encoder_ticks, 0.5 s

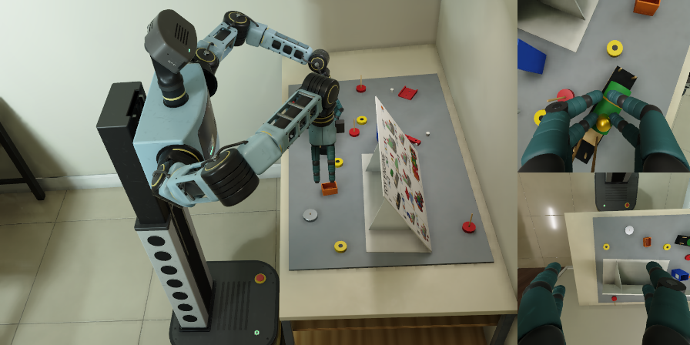R joints 136 35 -114 100 -54 90 147, 433 -130 1202, 0 0 -100, 0 100 0, 112, tips 19 -66 131, 19 66 131, -19 66 131, -19 -66 131. L joints 60 78 -83 94 -78 57 -152, 454 370 883, 13 -34 -93, -94 -35 0, 4, tips 19 11 129, 19 -9 128, -19 -16 130, -19 15 130. Torso joints 757. Base. Camera 450 -1116 2213, -13 68 -72, 99 6 -13
3593,2448,754,3185,1438,3069,3718,112,19,-66,131,19,66,131,-19,66,131,-19,-66,131,2731,2934,1107,3112,1162,2691,317,4,19,11,129,19,-9,128,-19,-16,130,-19,15,130,757,0,0,2048

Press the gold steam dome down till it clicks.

3593,2448,754,3185,1438,3069,3718,112,19,-66,131,19,66,131,-19,66,131,-19,-66,131,2730,2934,1107,3111,1163,2690,316,26,19,21,131,19,-21,131,-19,-21,131,-19,22,131,756,0,0,2048
